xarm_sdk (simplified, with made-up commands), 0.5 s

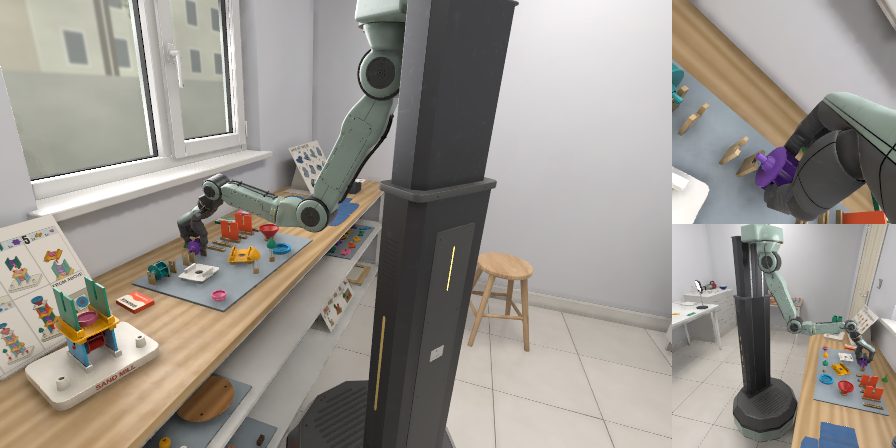R 611 348 62, 9 -13 -99, 84 54 0, 15, tips 19 31 149, 21 78 150, 8 52 84, -13 48 75. Base. Camera -619 633 595, 76 -55 -35, -57 -82 4
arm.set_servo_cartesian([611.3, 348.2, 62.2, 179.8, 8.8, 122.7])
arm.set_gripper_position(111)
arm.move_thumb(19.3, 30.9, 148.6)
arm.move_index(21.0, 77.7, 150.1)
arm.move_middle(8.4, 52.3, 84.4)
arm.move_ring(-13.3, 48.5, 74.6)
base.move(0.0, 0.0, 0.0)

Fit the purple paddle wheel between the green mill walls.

arm.set_servo_cartesian([574.1, 378.9, 140.0, 179.6, 8.8, 121.4])
arm.set_gripper_position(0)
arm.move_thumb(20.3, 38.9, 146.6)
arm.move_index(21.0, 70.7, 148.1)
arm.move_middle(8.4, 53.4, 77.6)
arm.move_ring(-13.3, 49.7, 69.8)
base.move(0.2, 0.0, 0.0)
